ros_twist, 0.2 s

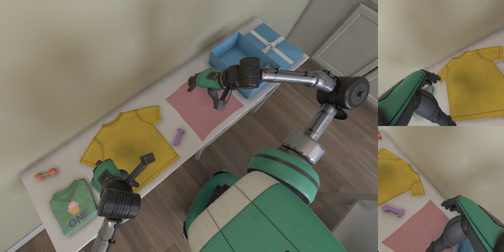R 452 -292 214, 0 0 -100, 100 0 0, 96, tips 15 -12 123, 21 106 124, 4 106 125, -13 107 122, -28 104 102. L 516 82 195, 0 0 -100, -100 0 0, 96, tips 15 12 123, 21 -106 124, 4 -106 125, -13 -107 122, -28 -104 102. Base. Camera 320 -5 759, 19 -28 -94, -82 -57 1

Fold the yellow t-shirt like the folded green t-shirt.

right_twist: {linear: {x: 0.000, y: 0.000, z: 0.000}, angular: {x: 0.00, y: 0.00, z: 0.00}}
right_gripper: {position: 0.096}
right_thumb: {thumb_x: 0.000, thumb_y: 0.000, thumb_z: 0.000}
right_index: {index_x: 0.000, index_y: 0.000, index_z: 0.000}
right_middle: {middle_x: 0.000, middle_y: 0.000, middle_z: 0.000}
right_ring: {ring_x: 0.000, ring_y: 0.000, ring_z: 0.000}
right_little: {little_x: 0.000, little_y: 0.000, little_z: 0.000}
left_twist: {linear: {x: 0.000, y: 0.000, z: 0.000}, angular: {x: 0.00, y: 0.00, z: 0.00}}
left_gripper: {position: 0.096}
left_thumb: {thumb_x: 0.000, thumb_y: 0.000, thumb_z: 0.000}
left_index: {index_x: 0.000, index_y: 0.000, index_z: 0.000}
left_middle: {middle_x: 0.000, middle_y: 0.000, middle_z: 0.000}
left_ring: {ring_x: 0.000, ring_y: 0.000, ring_z: 0.000}
left_little: {little_x: 0.000, little_y: 0.000, little_z: 0.000}
cmd_vel: {linear: {x: 0.098, y: 0.181}, angular: {z: 0.00}}
